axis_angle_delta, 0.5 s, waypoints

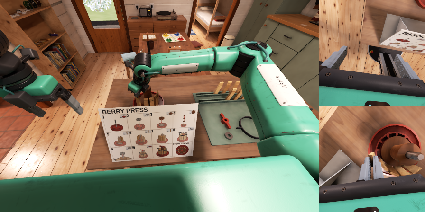R 549 86 195, 20 27 -94, 80 -60 0, 7. L 350 299 336, 0 -1 -100, 1 -100 1, 110. Base. Camera 130 -3 616, 61 -5 -79, -8 -100 0

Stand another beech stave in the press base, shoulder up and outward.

right position: 1.1 -0.7 -1.6; rotation: 0.46 -0.33 -0.83 0.3; gripper: 0.0
left position: 0.0 -0.1 0.0; rotation: 0.99 -0.02 -0.11 0.1
base: 0.0 0.0 0.0
